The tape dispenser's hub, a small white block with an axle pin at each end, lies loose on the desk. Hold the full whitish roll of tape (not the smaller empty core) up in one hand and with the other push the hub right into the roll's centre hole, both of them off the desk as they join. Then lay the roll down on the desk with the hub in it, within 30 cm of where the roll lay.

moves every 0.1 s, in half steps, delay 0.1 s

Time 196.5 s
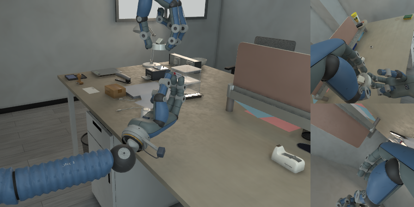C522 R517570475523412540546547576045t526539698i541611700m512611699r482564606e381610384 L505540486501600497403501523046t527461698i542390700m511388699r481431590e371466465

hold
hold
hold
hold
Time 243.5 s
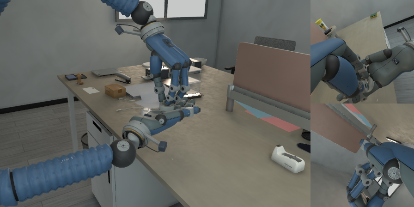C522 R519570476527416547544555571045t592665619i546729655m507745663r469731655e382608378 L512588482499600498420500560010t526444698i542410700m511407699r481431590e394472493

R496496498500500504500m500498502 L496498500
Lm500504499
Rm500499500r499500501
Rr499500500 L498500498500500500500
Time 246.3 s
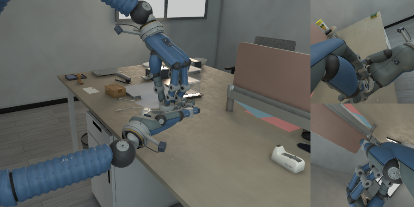C522 R519571476528417548543555571046t592665619i546729655m508747660r470731655e382608378 L512587482499600498420501560010t527444698i543410700m511407699r481431590e393471494

R496492498 Lt502475492i497512496m499511495r500501501
Rm500497504 Lm499512495
Rr499500500 Lt502476492r500500499
Rr500499501 Lt502476492i497513496
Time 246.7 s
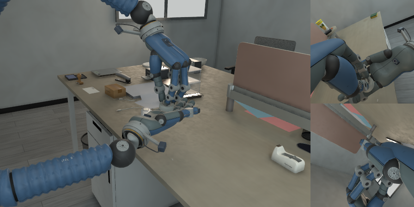C522 R519571476528417548543555571045t592665619i546729655m508744663r469732655e382608378 L512587482499600498420500560008t527442698i542410700m510407700r481432591e393471493

hold
Rr500500499
Rm501500500r500500499
R496492498
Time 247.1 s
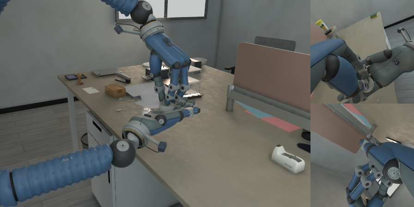C522 R519571476528417547544555571045t592665619i546729655m508744663r469731655e382608378 L512587482499600498420501560008t526442698i542410700m510407699r481432590e393471493

Rr500500501
R496492498500500502500r500499501
Rm499500500r500499501
hold
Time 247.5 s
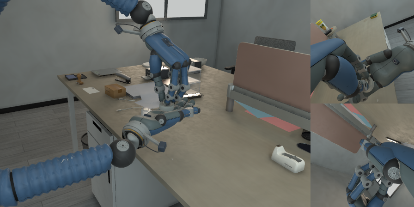C522 R519571476528417547543555571045t592665619i546729655m509744663r469732655e382608378 L512587482499600498420501560007t526442698i542410700m510407699r481432590e393471494

hold
hold
hold
hold
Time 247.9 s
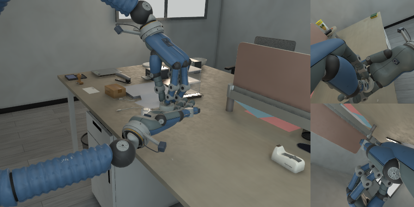C522 R519571476528417547543555571045t592665619i546729655m508745662r469731655e382608378 L512587482499600498420501560007t526442698i542411700m510407699r481432590e393471494

hold
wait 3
R496490498r500501500 L496502498
R496488498 L496504498
R496486500502500502500 L496508500
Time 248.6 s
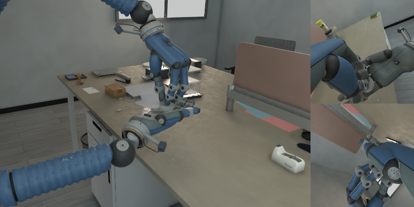C522 R519571476529417548543555571045t592665619i546729655m508745662r469733654e382608378 L512587482499600498420501560007t526442698i542411700m510407699r481432590e393471494

R496484500 L496510500
R496482500r501498502 L496514500
R496478500502500504500 L496516500
R496476502r500499501 L494518500
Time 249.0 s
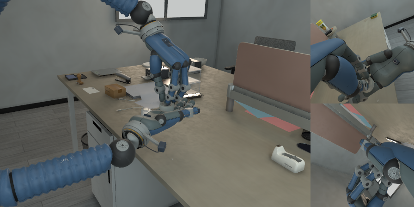C522 R519571476529417547543555571045t592665619i546729655m508745662r470732655e382608378 L512587482500600498420501560007t526442698i542411700m510407699r481432590e393471494

R496476502r500500499 L494520500
Rm500498503r500499500 L494520500
R496474502504500504500m500497503r500498501
Rm500496504r499498502
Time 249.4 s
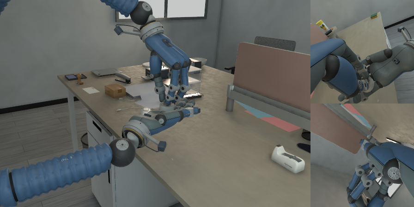C522 R519571476529417548543556571046t592665619i546729655m508747660r470732654e382608377 L512588482500600498420501560007t526442698i542411700m510407699r481432590e393471494

Rm500496505r499498503
Rr499497503
Rr500498503
Rm500496505r500498502
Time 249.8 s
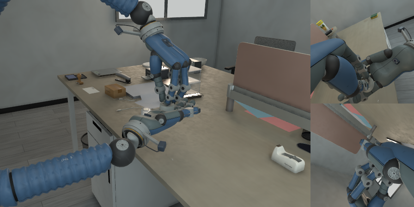C522 R519570476529417548544556571046t592665619i546729655m508746661r469730656e382608377 L513588482500600498420501560007t526442698i542411700m510407699r481432590e393471494

Rr500498502
Rm499496505r500499501
Rr499501500
hold
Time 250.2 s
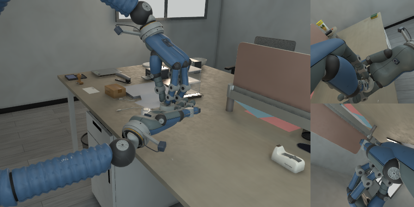C522 R519570476529417547544555571045t592665619i546729655m508745662r470730656e382608378 L513588482500600498420501560007t526442698i542411700m510407699r481432590e393471494

hold
hold
Rm500496504
hold
hold
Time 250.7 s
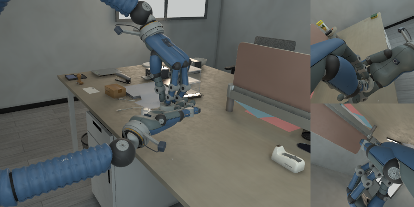C522 R519571476529417547544555571045t592665619i546729655m508744664r469731655e382608378 L513588482500600498420501560007t526442698i542411700m510407699r481432590e393471494

Rr500499502
Rm499498502
Rr500499502
R496476502m500499501r501496504
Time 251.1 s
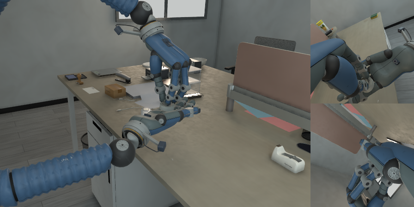C522 R519571476529417547544555571044t592665619i546729655m507743664r469733653e382608378 L513587482500600498420501560006t526442698i542411700m510407699r481432590e393471494

Rm500499502r501495506 L494522500
R498474502r501492508 L494526502
R498470502m500500501r501499500 L494530502
R498466502504498508500m501500500r501500498 L492532504
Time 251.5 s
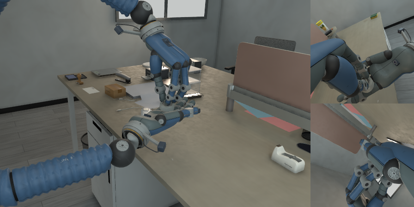C522 R519571476529417547544555571044t592665619i546729655m507743664r469728659e382609378 L513587481500600498420501560006t527441697i542410700m510407699r481432590e393471493

R496464502m500500499r501502496 L492534504
R496462502r500501496 L492536504
R496460504506498508500r500500496 L492538504502498500500
R498458504m500499502r501496501 L492538502
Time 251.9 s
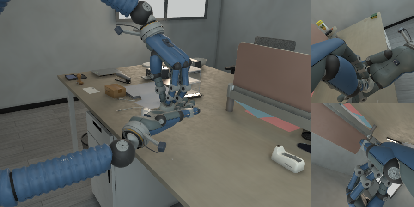C522 R519571476529417547543555571045t592665619i546729655m508745661r469730656e382609378 L513588482500600498420501560005t527440697i542411700m510407699r481432590e394472493

Rm500497504r500501497 L490538500
Rm500497504r500505494
Rm499495506r500505494
R494460508r500499503
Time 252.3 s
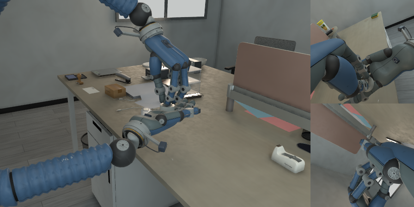C522 R520571476529417547543556571047t592665619i546729655m509748658r470733650e382608378 L513589482501600498420502560006t526442698i542413699m510407699r481432590e393471494

Rr500496506 L492534498
Rm499495507r500495507
Rm499495507r500496505
Rm499494508r500497505
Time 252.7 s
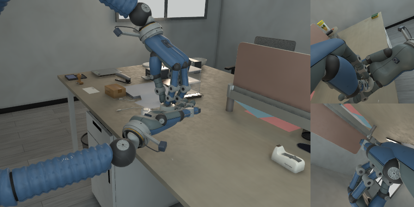C522 R520571476529417548543556571047t592665619i546729655m508748658r469732653e382608378 L513588482501600498420502560006t526442698i542413699m510407699r481432590e393471494

Rm499492510r500500501
Rr500499502
Rm499492509r500497504
Rr500496505
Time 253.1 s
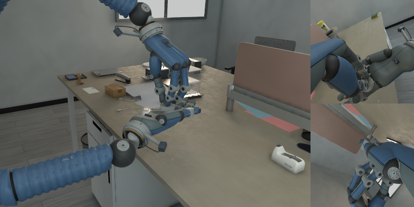C522 R520571476528417547544555571046t592665619i546729655m508746662r469732654e382608378 L513588482501600498420502560006t526442698i542413699m510407699r481432590e393471494

hold
Rm498495506
hold
Rm499496505
R494462506 L492534502
R494464506r501498503 L492532502
R494466506504498508500 L492528502
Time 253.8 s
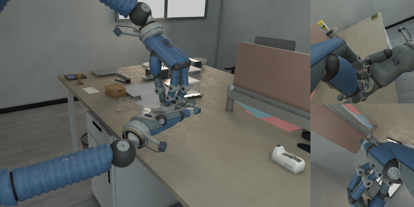C522 R520571476528417547544555571045t592665619i546729655m507745663r469731656e382608378 L513588482501600498420502560006t526442698i542412699m510407699r481432590e393471494

R494468504 L492526502
R496472504 L494522502
R496474502504500506500m499495505 L494520502
R496478502 L494518502
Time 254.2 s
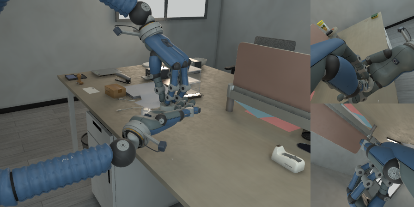C522 R519570476528417548544555571045t592665619i546729655m507744664r469731656e382608378 L512588482501600498420502560006t527441698i542412700m510407699r481432590e393471493

R494482500m500497503r501498502 L494516502
R496484500502498506500 L494514502
R496486500m500499501 L494512502
R496488500r500500501 L494510502
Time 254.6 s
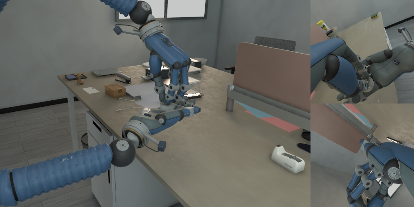C522 R519570476528416547544555571044t592665619i546729655m508742665r470730657e382608378 L512587482500600498420501560006t527441698i542412700m510407699r481432590e393471493

R496492500500500504500m500499501 L494510502
Rr500499501 L494508500500500500500
R498494498r500500499 L494508500
Rm500500501r500500499 L494506500
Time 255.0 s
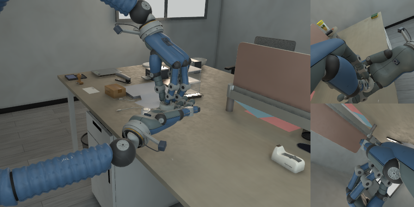C522 R519570476528416547544555571044t592665619i546729655m508743664r469731656e382608378 L512587482500600498420501560005t527441698i542412700m510407699r481432590e393471493

R496496498r501499501
Rm500500501 L496504500
R496494498500500502500
Rm500499501
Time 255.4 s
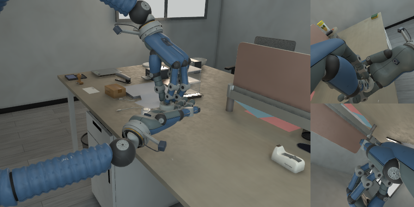C522 R519570476528417547543555571045t592665619i546729655m508745662r470731656e382608378 L512587482501600498420502560006t527441698i542412700m510407699r481432590e393471493

Rm500497502
hold
Rr500500499
Rm500498502
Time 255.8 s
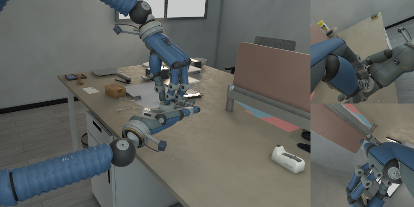C522 R519570476528417548543555571045t592665619i546729655m508744663r470730656e382608378 L512587482501600498420502560005t527441698i542412700m510407699r481432590e393471493

Rm500500502r499501499
hold
hold
Rm499498502
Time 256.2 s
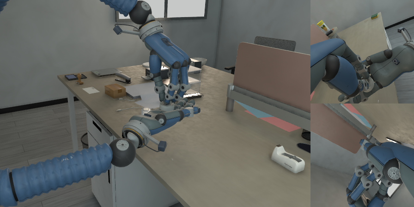C522 R519571476528417548543555571046t592665619i546729655m508747661r469731655e382608378 L512587482501600498420502560005t527441698i542413700m510407699r481432590e393471493

L496504502
Rm500497503
Rm500497502
Rm500500499
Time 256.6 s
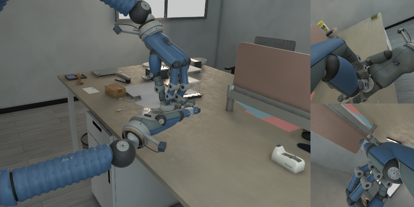C522 R519571476528416547544555571045t592665619i546729655m507744664r469731655e382608378 L512587482501600498420502560005t527441698i542412700m510407699r481432590e392471493

Rm500501498
Rm500501497
Rm500502496
Rm500502495
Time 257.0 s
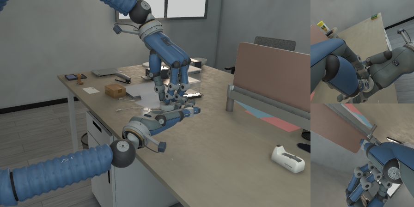C522 R519571476528416547544555571044t592665619i546729655m508742666r469731655e382608379 L512586482501600498420502560005t528441698i542412700m510407699r481432590e392471493

Rm500503493
Rm500503493
Rm500501496
Rm500499499r501500501
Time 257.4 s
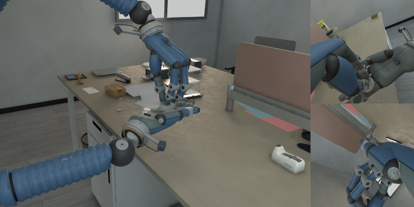C522 R519570476529417548543556571046t592665619i546729655m508746658r469731655e382609377 L512587482501600498420502560005t528440698i542412700m510407699r481432590e393471493

Rm500499499
Rm500501499
Rm500501500r501501499
Rr501501498 Lt500483494i498509496m501510496
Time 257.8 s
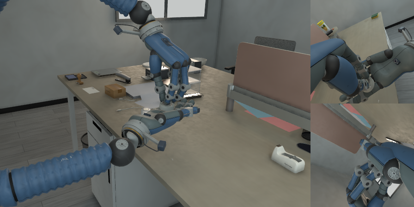C522 R519570476529417548543556571046t592665619i546729655m508746657r469733654e382608377 L512587482501600498420502560004t528440697i542412700m510407699r481432590e393471493

Rm500499502 Lt499487496i498507497m501508497r500500501
Rm500499502 Lt499489497i498506498r500501503
Rm500499503r501496504
Rm500499503 Lt499493498i499503499m500505499r500501504
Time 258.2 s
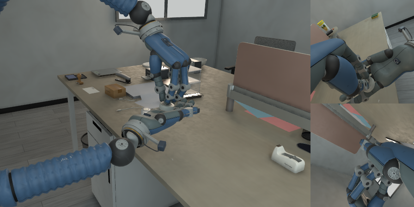C522 R519570476529417548543556571046t592665619i546729655m508746659r469734652e382608377 L513587482501600498420502560004t527440698i542413699m511407699r482432592e393471493

Rr501496504 Lt499495499i500499500m500504499r500501504
Rm500498504r500497503 Lt499496499r500501504
Rr500499502 Lr500501504
Rm500498504 Lr500501503
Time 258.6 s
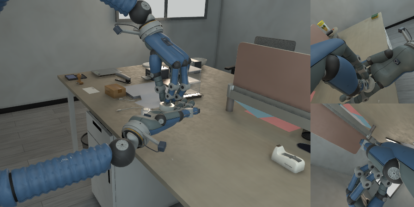C522 R519571476529417548543556571046t592665619i546729655m507746660r470729657e382608377 L512587482501600498420502560004t527441698i541414699m511407699r482434597e393471493

Rm500497504
Rm500496505
Rm500498503r499500500
Rm500498503
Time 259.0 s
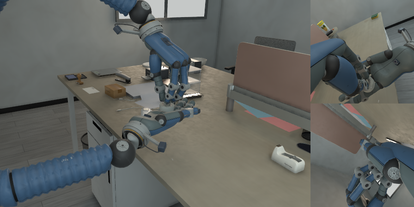C522 R519571476528417548543556571045t592665619i546729655m507745662r470730657e382608378 L512587482501600498420502560004t527440698i541413699m511407700r482434600e393471493

Rm501499501
Rm501498503r500500499
Rm500499501r500501499
Rm500499500
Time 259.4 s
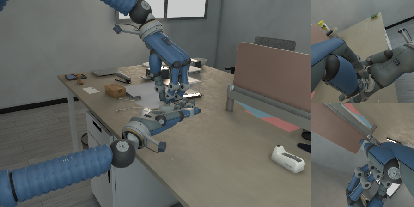C522 R519571476528417548544555571046t592665619i546729655m508746661r469730656e382608378 L512586482501600498420502560004t527440698i541413699m511408700r482434600e393471493

Rm500499500
Rm500498502
Rm500497503r500498503 Lt501496498r500500501
hold
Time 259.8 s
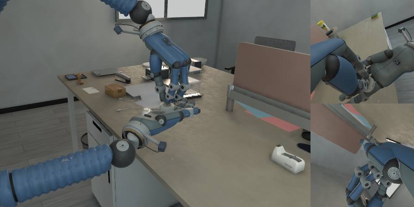C522 R519571476528417548544556571045t592665619i546729655m508745661r469733654e382608377 L513587482501600498420502560004t526440698i541413699m511407700r482434600e393471493

Rr500497503
R496486498m499498503r500498502
Rr501498502
Rm500498503
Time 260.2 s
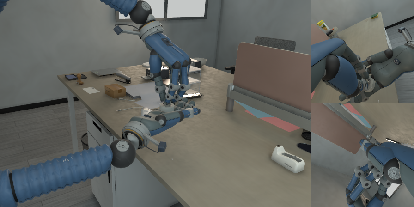C522 R519571476528417548543556571045t592665619i546729655m508744663r469731655e382609377 L513587482501600498420502560003t527439697i541413699m511408700r482434601e393471493

Rm500499501
L496506500t500497500i500501500
R498492498 L496504500m500503499
R496494498502500502500m500500501r499499502 L494502500r500500499e520518505
